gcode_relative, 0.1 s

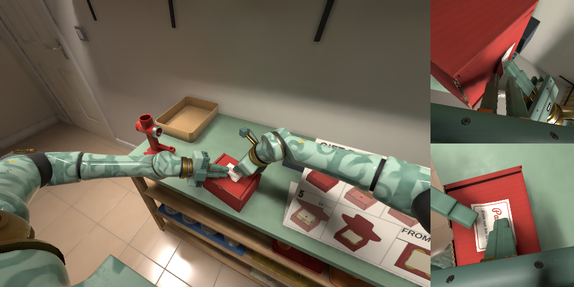R 524 130 102, 12 50 -86, 97 -24 0, 0. L 486 164 111, 54 -76 -35, 44 -10 89, 12. Base. Head 25 43. Camera 140 35 582, 67 31 -68, 43 -90 0

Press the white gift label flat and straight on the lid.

T2 G91 G1 X-5.5 Y1.6 Z1.3
